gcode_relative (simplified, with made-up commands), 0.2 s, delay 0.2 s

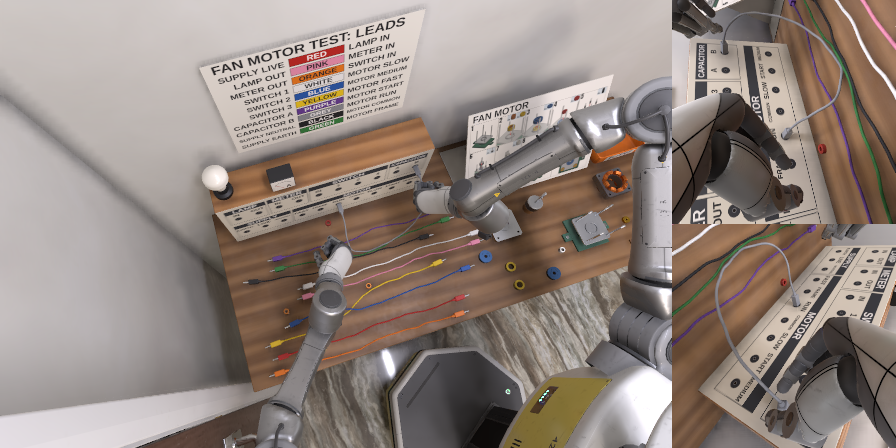R 591 -327 183, 41 -66 -63, 66 69 -29, 9, tips 16 32 134, 17 69 135, 7 46 76, -11 44 70. L 709 -32 113, 74 -9 -67, 12 99 -1, 9, tips 16 -32 135, 16 -68 135, 7 -47 80, -11 -44 71. Base. Camera 480 174 1187, 22 -25 -94, -77 -64 -1

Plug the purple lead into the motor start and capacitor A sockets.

T1 G91 G1 X-21.3 Y2.1 Z-3.7 A0.4 B-2.3 C-7.9 S9.4
T2 G91 G1 X11.0 Y13.4 Z-2.6 A-0.2 B0.3 C5.2 S8.7
